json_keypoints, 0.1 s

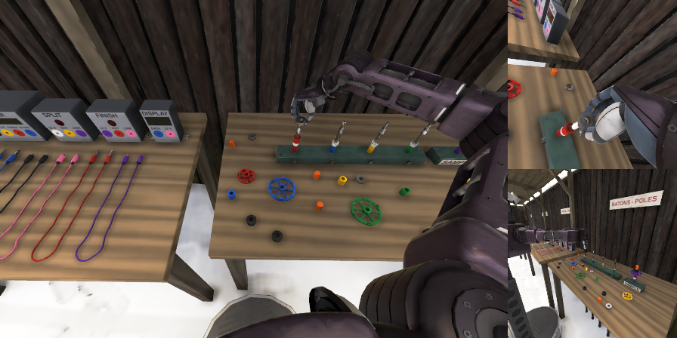R 540 -318 174, 0 0 -100, 96 26 0, 24, tips 13 19 104, 20 56 106, 5 55 105, -9 36 47, -18 35 43. Base. Camera 122 -28 558, 58 -20 -79, -33 -95 0
{"arm": {"points": [540.4, -318.3, 293.5, 519.0, -324.0, 173.6, 561.3, -312.4, 173.5], "thumb": [12.9, 19.4, 104.4], "index": [20.4, 56.2, 105.6], "middle": [4.5, 55.5, 104.9], "ring": [-8.9, 35.7, 47.0], "little": [-18.3, 34.9, 43.0]}, "base": [0.0, 0.0, 0.000]}

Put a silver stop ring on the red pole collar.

{"arm": {"points": [540.3, -318.2, 287.9, 526.3, -321.9, 167.9, 554.0, -314.3, 167.9], "thumb": [14.2, 32.5, 101.3], "index": [19.1, 48.0, 103.6], "middle": [4.6, 50.3, 102.9], "ring": [-9.1, 35.9, 46.7], "little": [-17.8, 34.2, 42.9]}, "base": [-0.1, -0.1, 0.000]}
